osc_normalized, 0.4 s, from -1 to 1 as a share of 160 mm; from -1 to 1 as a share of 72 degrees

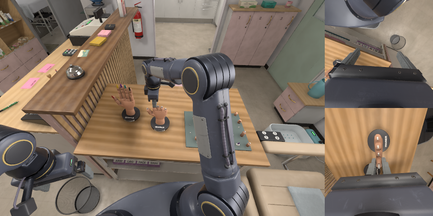R 541 -119 189, 0 0 -100, -95 31 0, 17. L 221 214 291, 0 0 -100, 0 100 0, 110. Camera 46 -20 738, 63 -18 -76, -27 -96 0

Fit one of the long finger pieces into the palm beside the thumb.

[0.000, 0.000, 0.000, 0.002, -0.001, 0.000, 0.46, 0.000, 0.000, 0.000, 0.000, 0.000, 0.000, -1.00]
